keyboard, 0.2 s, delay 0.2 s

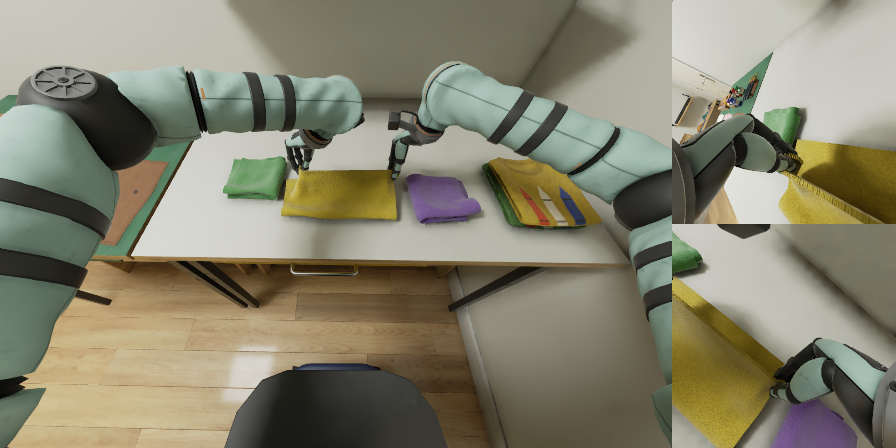R 132 377 381, -17 92 -36, -3 35 93, 0, tips 11 30 105, 18 39 105, 3 39 106. L -80 377 390, -5 99 -14, 82 -3 -57, 0, tips 9 -33 106, 18 -43 106, 8 -46 107. Base. Head 0 41. Camera 1225, 0 84 54, 100 0 0

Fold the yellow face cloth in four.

R> f12 w9 k2 L> f11 w11 k2 q5 j1
